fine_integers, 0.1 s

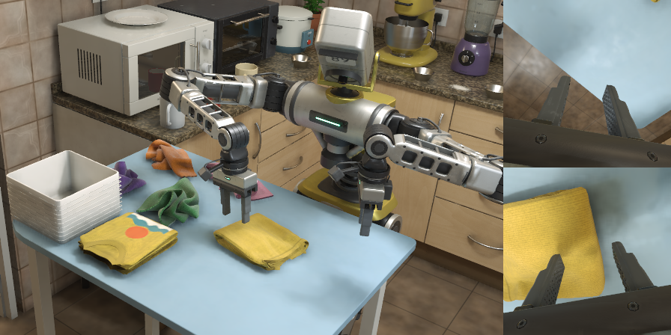R 401 -69 58, 1 10 -99, -10 -99 -10, 58. L 347 256 142, 0 0 -100, -85 -53 0, 40. Base. Camera 1507 774 906, -72 -52 -46, -61 79 6
40054,-6925,5835,-30337,1490,-15,5755,34742,25614,14246,27445,-15213,6,3963,0,0,0

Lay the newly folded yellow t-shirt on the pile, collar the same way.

40047,-6929,5734,-30290,1706,-90,5755,34686,25668,14236,27399,-15274,-72,3963,12,-1,0
